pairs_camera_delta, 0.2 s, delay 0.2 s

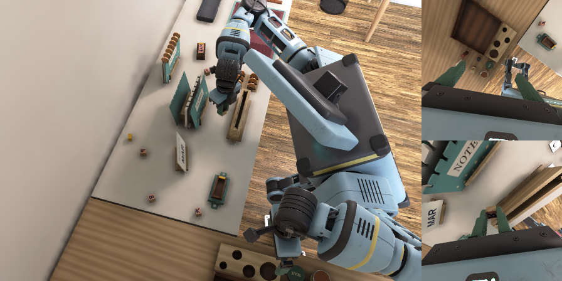R 45 -115 1434, -4 56 83, 73 -55 41, 21. L 158 253 926, -5 56 83, -5 -83 55, 110. Base. Camera 1238, 5 -56 -83

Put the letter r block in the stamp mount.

R: position x=-5 y=+78 z=-54 rotation rx=+1.5 ry=-21.7 rz=-32.3 grip=-20 | L: position x=+0 y=+0 z=+0 | base forward=+0 left=+0 turn_left=+0.0
